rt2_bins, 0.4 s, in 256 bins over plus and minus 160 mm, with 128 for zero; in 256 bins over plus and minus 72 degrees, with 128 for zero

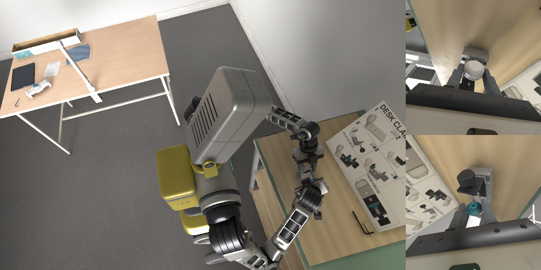R 433 -68 103, 44 44 -78, -86 -3 -51, 34. L 446 -2 77, 2 -42 -91, 100 4 0, 44. Base. Camera 42 -331 1106, 0 52 -86, 97 -20 -11

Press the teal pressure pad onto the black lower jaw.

0 134 133 115 127 128 128 254 129 129 126 128 128 128 178 128 128 128
